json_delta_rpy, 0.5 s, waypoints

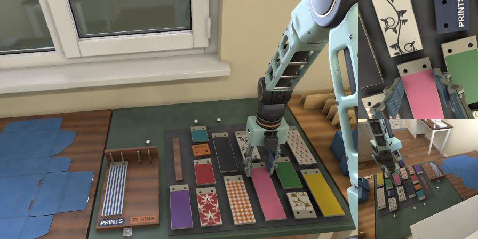R 446 -130 34, 1 0 -100, -34 -94 -1, 55. Camera -15 299 703, 73 -28 -62, -40 -91 -5

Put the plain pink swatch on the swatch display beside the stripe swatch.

{"arm": {"position": {"x": 6.4, "y": 12.6, "z": 42.2}, "grip": 0.33}}
